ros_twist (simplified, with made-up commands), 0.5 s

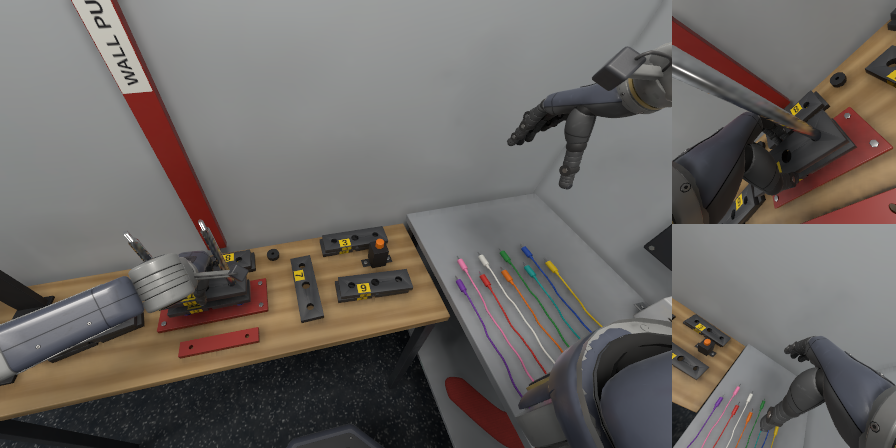R 419 -419 1146, 0 0 -100, 100 0 0, 96, tips 15 -12 123, 21 106 124, 4 106 125, -13 107 122, -28 104 102. L 492 199 847, 1 15 -99, -100 -2 -1, 49, tips 13 -14 125, 23 -78 126, 6 -78 126, -10 -43 56, -22 -42 51. Base. Head -12 48. Camera 112 -17 1416, 65 -14 -74, -22 -98 0

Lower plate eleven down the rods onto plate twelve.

right_twist: {linear: {x: -0.001, y: 0.000, z: 0.000}, angular: {x: 0.00, y: 0.00, z: 0.00}}
right_gripper: {position: 0.096}
right_thumb: {thumb_x: 0.000, thumb_y: 0.000, thumb_z: 0.000}
right_index: {index_x: 0.000, index_y: 0.000, index_z: 0.000}
right_middle: {middle_x: 0.000, middle_y: 0.000, middle_z: 0.000}
right_ring: {ring_x: 0.000, ring_y: 0.000, ring_z: 0.000}
right_little: {little_x: 0.000, little_y: 0.000, little_z: 0.000}
left_twist: {linear: {x: 0.001, y: 0.000, z: -0.050}, angular: {x: 0.00, y: 0.00, z: 0.00}}
left_gripper: {position: 0.034}
left_thumb: {thumb_x: 0.000, thumb_y: 0.000, thumb_z: 0.000}
left_index: {index_x: 0.000, index_y: 0.000, index_z: 0.000}
left_middle: {middle_x: 0.000, middle_y: 0.000, middle_z: 0.000}
left_ring: {ring_x: 0.000, ring_y: 0.000, ring_z: 0.000}
left_little: {little_x: 0.000, little_y: 0.000, little_z: 0.000}
cmd_vel: {linear: {x: 0.000, y: 0.000}, angular: {z: 0.000}}
head: {pan: 0.00, tilt: 0.00}
